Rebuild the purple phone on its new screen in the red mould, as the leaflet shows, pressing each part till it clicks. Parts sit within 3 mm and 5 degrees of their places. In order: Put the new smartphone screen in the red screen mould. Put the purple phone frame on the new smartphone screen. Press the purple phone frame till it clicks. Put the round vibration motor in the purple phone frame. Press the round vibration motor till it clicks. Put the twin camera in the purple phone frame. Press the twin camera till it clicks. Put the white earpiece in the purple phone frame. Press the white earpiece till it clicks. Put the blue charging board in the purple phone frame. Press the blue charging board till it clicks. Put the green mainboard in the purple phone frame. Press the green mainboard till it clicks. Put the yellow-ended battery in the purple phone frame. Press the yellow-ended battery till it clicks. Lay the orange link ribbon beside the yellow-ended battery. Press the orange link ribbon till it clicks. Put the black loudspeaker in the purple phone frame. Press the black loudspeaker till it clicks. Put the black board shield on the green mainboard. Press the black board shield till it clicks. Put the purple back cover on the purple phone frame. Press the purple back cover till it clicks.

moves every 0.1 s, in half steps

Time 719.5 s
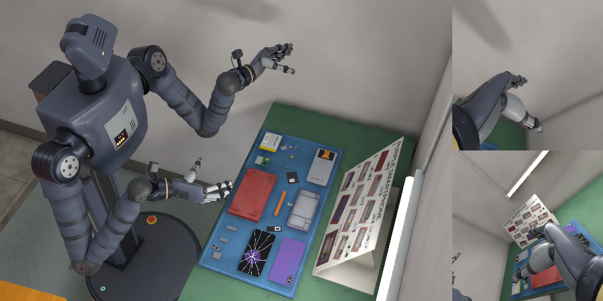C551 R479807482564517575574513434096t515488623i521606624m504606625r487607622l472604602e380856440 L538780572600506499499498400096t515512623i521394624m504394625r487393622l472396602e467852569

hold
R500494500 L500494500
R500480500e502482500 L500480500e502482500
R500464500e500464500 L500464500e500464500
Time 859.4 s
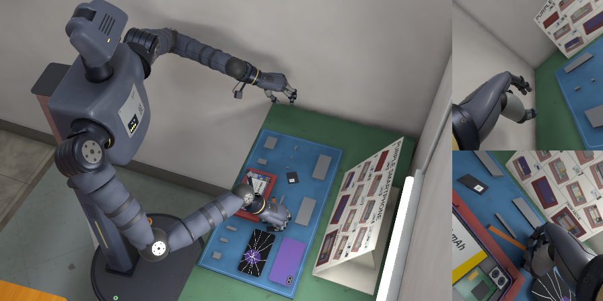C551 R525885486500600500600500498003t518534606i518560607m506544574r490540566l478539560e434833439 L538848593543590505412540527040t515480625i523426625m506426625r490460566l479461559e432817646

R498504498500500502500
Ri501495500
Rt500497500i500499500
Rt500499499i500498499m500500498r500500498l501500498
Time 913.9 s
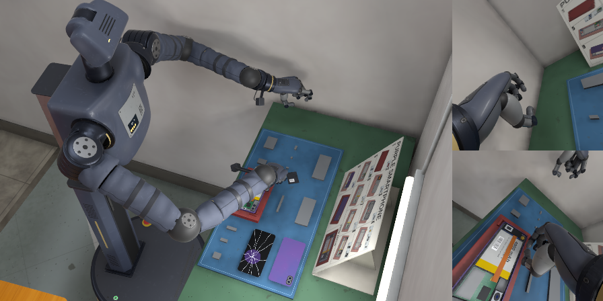C551 R522875517500600500538500593000t518538606i519556608m506544574r490540566l479539560e458810441 L552848589545589504411545501023t516480606i517427608m507457574r490460566l479461559e446821639

R514520484
R503524495
R498520500
R496512503
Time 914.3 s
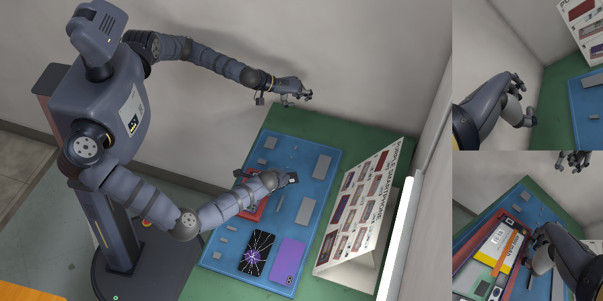C551 R522879515500600501537500593000t518538606i519556608m506544574r490540566l479539560e457812442 L552848589545589504411545501023t516480606i517427608m507457574r490460566l479461559e446821639

R494504503
R494502503
R494500501
R494500503
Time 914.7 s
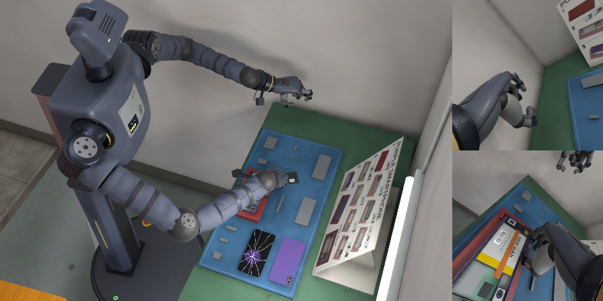C551 R521879516500600500537500593000t518538606i519556608m506544574r490540566l479539560e457812442 L552848589545589504411545501023t516480606i517427608m507457574r490460566l479461559e446821639

hold
R498500500
hold
hold
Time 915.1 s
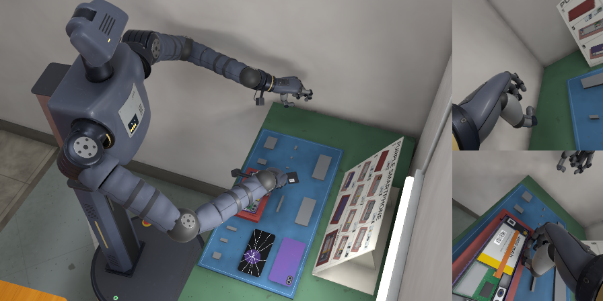C551 R521879516500600500537500593000t518538606i519556608m506544574r490540566l479539560e457812442 L552848589545589504411545501023t516480606i517427608m507457574r490460566l479461559e446821639

hold
R500500500500494500500
R500498500500490500500
R500498500500488500500
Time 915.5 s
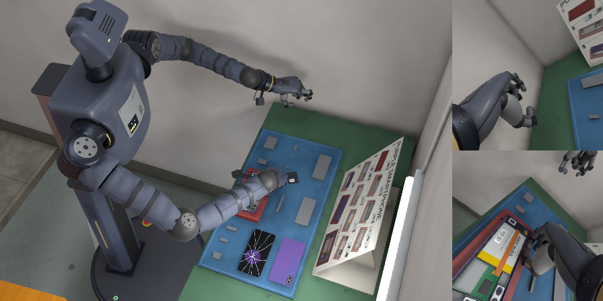C551 R521879516500600500533500594000t518538606i519556608m506544574r490540566l479539560e457812442 L552848589545589504411545501023t516480606i517427608m507457574r490460566l479461559e446821639

R500500500500488500500
R500500500500490500500
R500500500500492500500
R500500500500494500500
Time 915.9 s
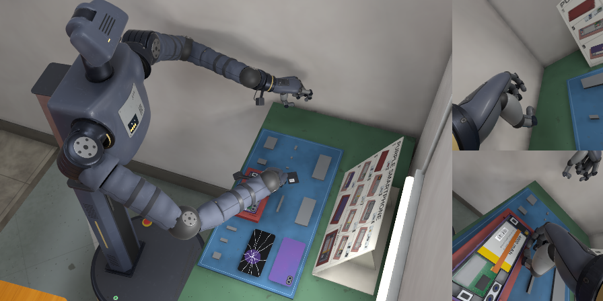C551 R521879516500600500526500597000t518538606i519556608m506544574r490540566l479539560e458812444 L552848589545589504411545501023t516480606i517427608m507457574r490460566l479461559e446821639

hold
hold
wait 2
R502490500
R504482499
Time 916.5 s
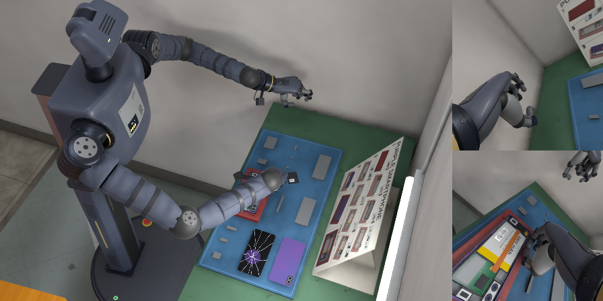C551 R521878516500600501525499597000t518538606i519556608m506544574r490540566l479539560e458812444 L552848589545589504411545501023t516480606i517427608m507457574r490460566l479461559e446821639

R495476509498504500500
R483478523498508500500
R472484539500510500500
R465494548500512500500
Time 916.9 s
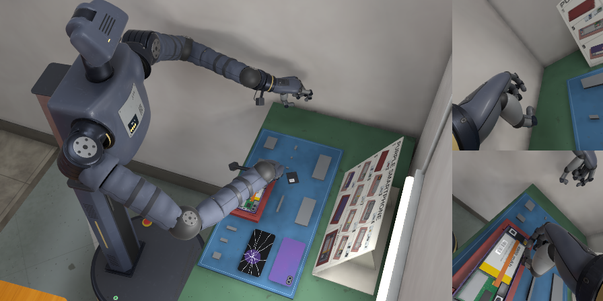C551 R517874522500600500531500595000t518538606i519556608m506544574r490540566l479539560e458810443 L552848589545589504411545501023t516480606i517427608m507457574r490460566l479461559e446821639

R465498548500512500500e503498504
R470500541500510500500e505498505
R484500525
hold
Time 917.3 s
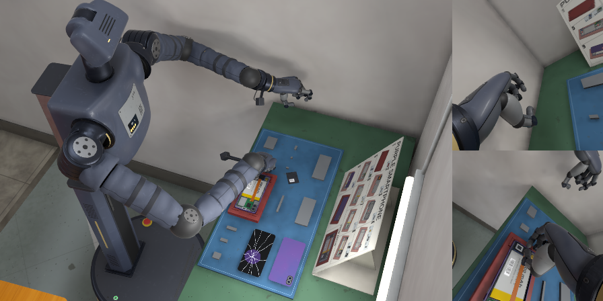C551 R512874529500600500537500593000t518538606i519556608m506544574r490540566l479539560e459811444 L552848589545589504411545501023t516480606i517427608m507457574r490460566l479461559e446822639

hold
hold
R500498500500502500500
hold
hold
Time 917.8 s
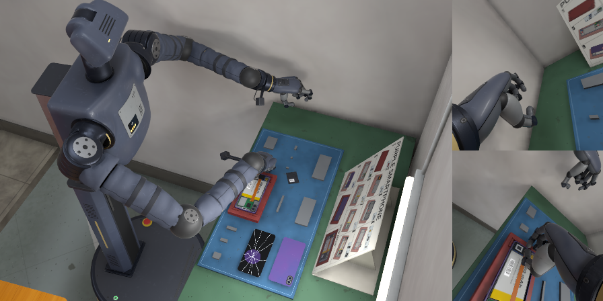C551 R512874529500600500537500593000t518538606i519556608m506544574r490540566l479539560e459811444 L552848589545589504411545501023t516480606i517427608m507457574r490460566l479461559e446822639

hold
R498514498
R498526498
R498528500
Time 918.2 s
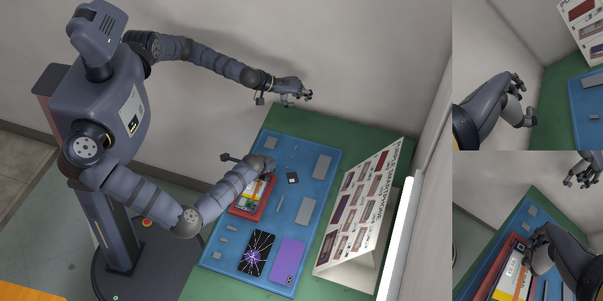C551 R512877529500600500537500593000t518538606i519556608m506544574r490540566l479539560e458812444 L552848589545589504411545501023t516480606i517427608m507457574r490460566l479461559e446822639

R500522500
R498522500i500500501
R498528498
R498534498t501505498i501497499m500500498r500500498l500500499
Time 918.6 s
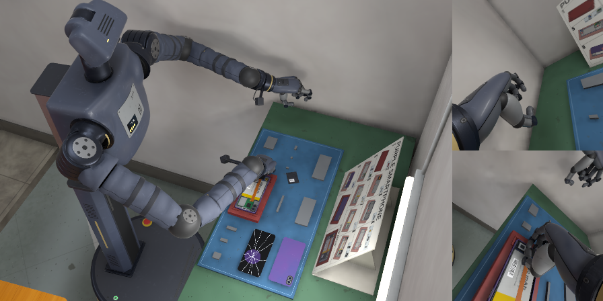C551 R512878530501600501537499593000t518539604i519555605m506543574r490540566l479539560e458813445 L552848589545589504411545501023t516480606i517427608m507457574r490460566l479461559e446822639

R497540496t501510496i501492497m500500497r500500497l500500497
R495540495t502514493i502488494m500500497
R495534493t503516492i503486494m500500497r500500497l501501497
R495518493t503517491i503485493m500500497r500500497l501501497
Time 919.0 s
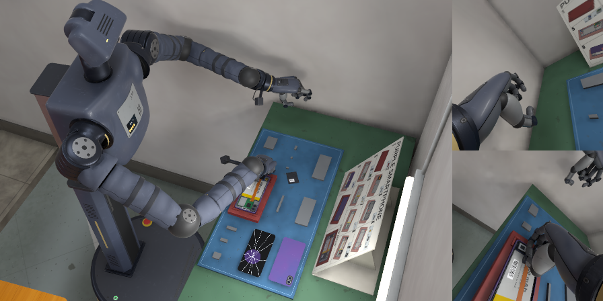C551 R513879530501600501537498593000t518542602i520553603m506544571r490540563l479539556e458814446 L551848589545589504411545501023t516480606i517427608m507457574r490460566l479461559e446822639

R495498493m500500497
R497482494t503516491m500500497r500500497l500500498
R499470496t503513492i503487493m500500497l500500498
R500474498t500496502i499504502m500500503r500500502l500499505
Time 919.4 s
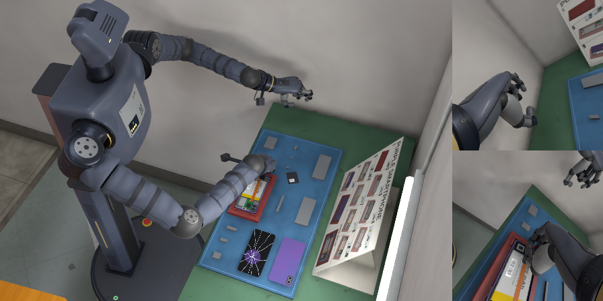C551 R512876529500600500537500593000t517542605i519552606m507544567r490540559l479540553e458812444 L552849589545589504411545501023t516480606i517427608m507457574r490460566l479461559e446822639

R498488498i499504502l500499506
Rr500500503
Rm500500502r500500502
Rm500500502r500500502
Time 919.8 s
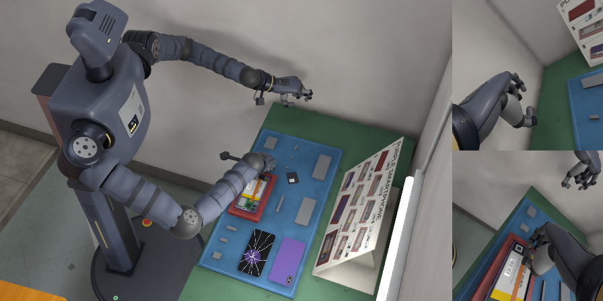C551 R512874529500600500537500593000t517539606i519556608m507543571r490540563l479539559e458811444 L552848589545589504411545501023t516480606i517427608m507457574r490460566l479461559e446822639

R500500500t500499500m500500502r500500502
Rm500500502r500500502
Rm500500502
hold
hold
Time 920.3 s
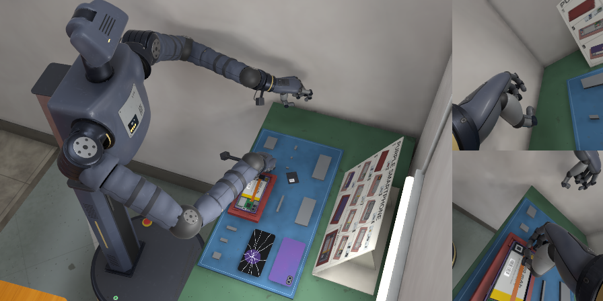C551 R512874529500600500537500593000t517538606i519556608m507543574r490540565l479539559e459811444 L552848589545589504411545501023t516480606i517427608m507457574r490460566l479461559e446822639

R506502497500502500500t500491500i499509500
R514502496500506500500t500487501i499512500
R516502496502508500500i499510500
R514504496502508500500t500495500
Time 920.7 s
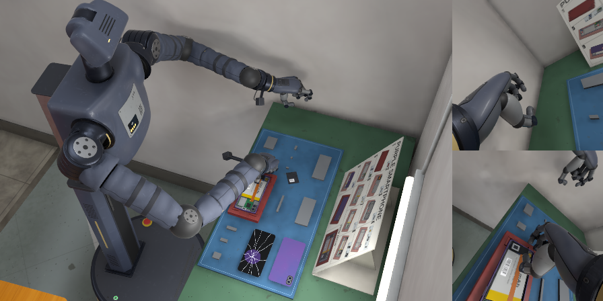C551 R515875528500600500541500591015t517526607i517568608m507543574r490540565l479539559e459811444 L552848589545589504411545501023t516480606i517427608m507457574r490460566l479461559e446822639

R508502497500506500500
R504500497
hold
R500500500
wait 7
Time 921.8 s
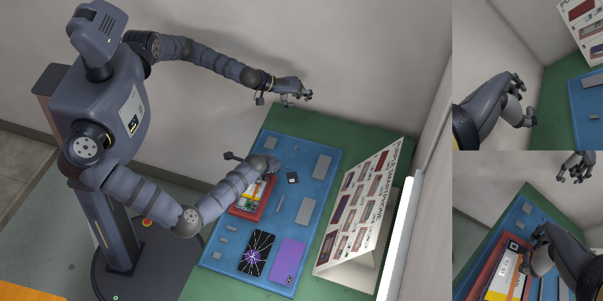C551 R516875528500600500543500590015t517526606i517568608m507543574r490540565l479539559e459812445 L552848589545589504411545501023t516480606i517427608m507457574r490460566l479461559e446822639

R481502505504500499500e494502489
R463506512508500497500e485508480
R459508512510500496500
R469508509508500497500
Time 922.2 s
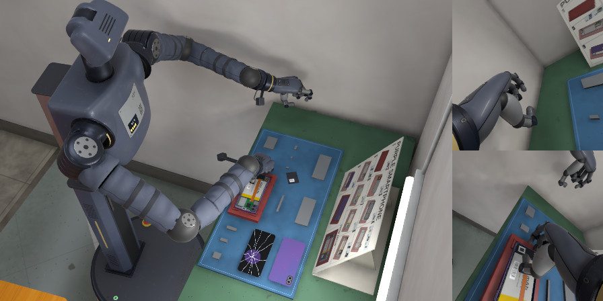C551 R510876530501600505543495590015t517526606i517568608m507543574r490540565l479539559e456813442 L552848589545589504411545501023t516480606i517427608m507457574r490460566l479461559e446821639

R483512505504500497500
R494514503
hold
R500504500
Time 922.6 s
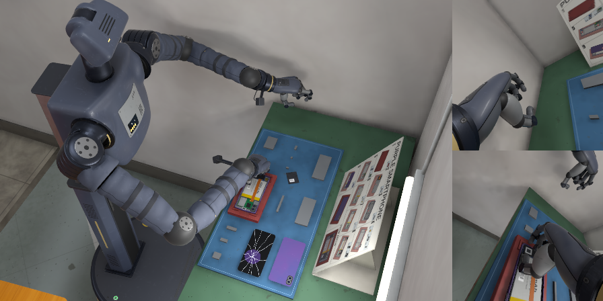C551 R508878531503600506543493590015t517526606i517568608m507543574r490540565l479539559e454815441 L552848589545589504411545501023t516480606i517427608m507457574r490460566l479461559e446821639

R500502500
R500500502
R501500504t500499500
hold
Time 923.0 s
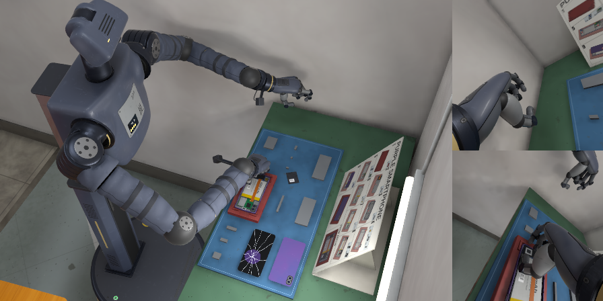C551 R508878531503600506543493590015t517526606i517568608m507543574r490540565l479539559e455815441 L552848589545589504411545501023t516480606i517427608m507457574r490460566l479461559e446821639

R501500504
R501500504
hold
hold
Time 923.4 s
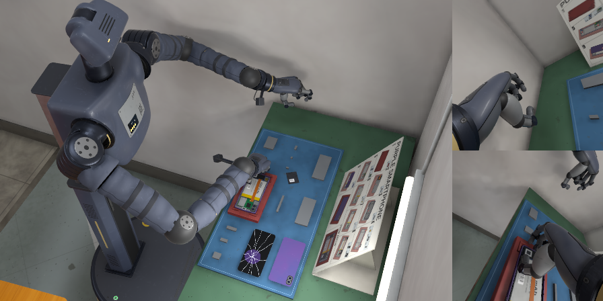C551 R508878532503600506543493590016t517525606i517568608m507543574r490540565l479539559e455815442 L552848589545589504411545501023t516480606i517427608m507457574r490460566l479461559e446821639

R500496498t500501501
R500488498498500500500
R502474498494500503500
R506464497491500505500
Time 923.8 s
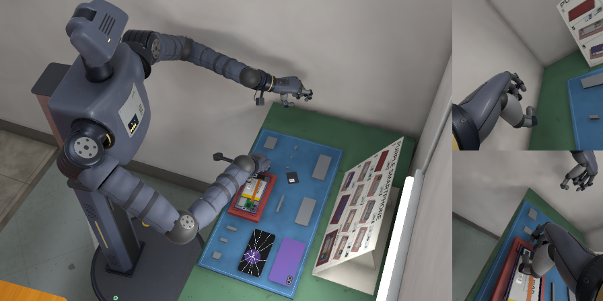C551 R508876532502600504543495590015t517526607i517568608m507543574r490540565l479539559e456814442 L552848589545589504411545501023t516480606i517427608m507457574r490460566l479461559e446821639

R515466490491500505500t500500499
R520478483
R514490486
hold
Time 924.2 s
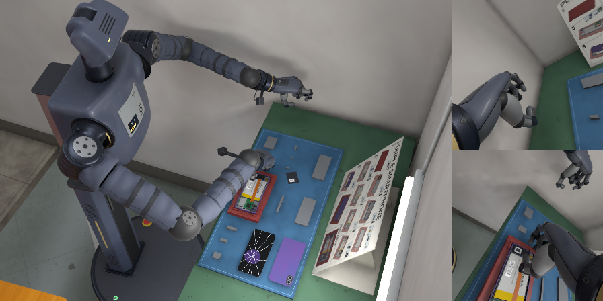C551 R511871529499600500543500590015t517526606i517568608m507543574r490540565l479539559e458810442 L552848589545589504411545501023t516480606i517427608m507457574r490460566l479461559e446821639

hold
hold
R500500500
hold
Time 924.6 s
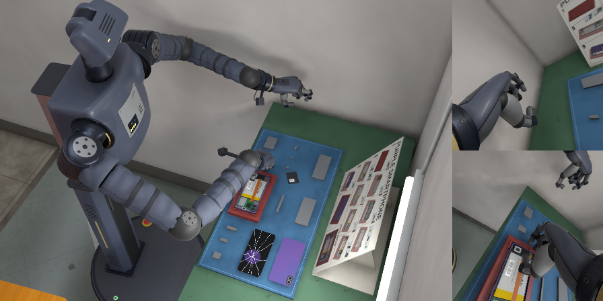C551 R511870529499600500543500590015t517526606i517568608m507543574r490540565l479539559e458810442 L552848589545589504411545501023t516480606i517427608m507457574r490460566l479461559e446821639

hold
Rt504501501i499504502m499500501
Rt525514503i499518509m499499515r500499505l500500501
Rt543533496i501544508m497529545r498509534l500500514
Rt544551482i506561492m498581544r494550554l493522540
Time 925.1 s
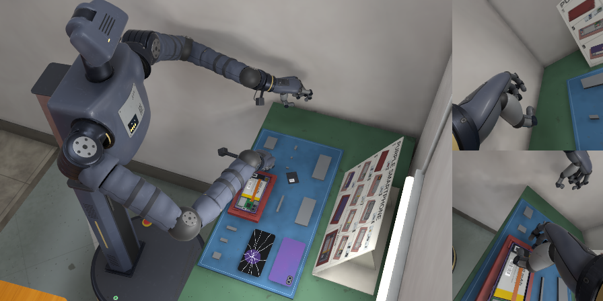C551 R511870529499600500543500590014t542538610i516589618m505545595r490538576l479538563e458810442 L552848589545589504411545501023t516480606i517427608m507457574r490460566l479461559e446821639

Rt522558470i509550484m499601514r493594532l481565536
Rt495550468i508526485m501576486r494594496l479576513
Rt487529480i505510492r498557477l487559487
Rt492511492i501500500m500507494r499518486l497524486
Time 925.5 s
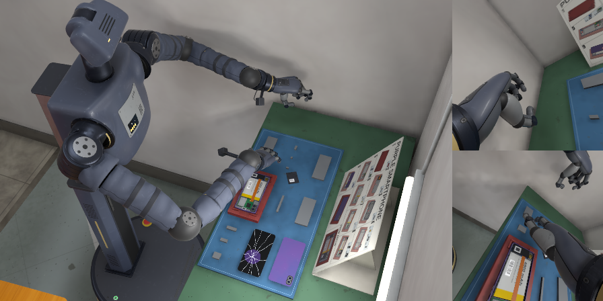C551 R511871529499600500543500590027t561601575i526639601m504646609r483640603l459613594e458810442 L552848589545589504411545501023t516480606i517427608m507457574r490460566l479461559e446821639

Rt499493506i494479517m499481511r500496504
Rt495478513i491446528m499433515r502455521l503480512
Rt483465514i492421521m501404483r506412504l511443512
Rt471457503i497435507m503423457r507412464l517424481
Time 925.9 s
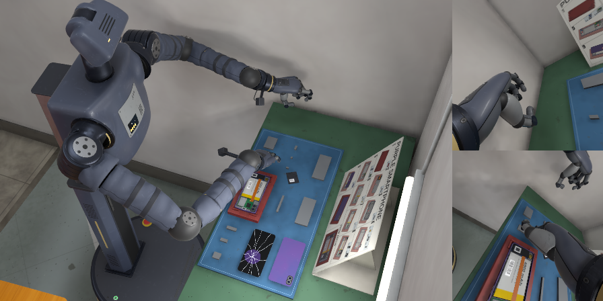C551 R511871529499600500543500590000t552583587i516589628m504579621r485594620l464594603e458810442 L552848589545589504411545501023t516480606i517427608m507457574r490460566l479461559e446821639

Rt471463495i500464498m502465457r505446449l514444459
Rt480478494i501488498l509479464
Rt489488498i500496499m500498493r501498489l503498483
Rt497497499i500498500m500499495r500500495
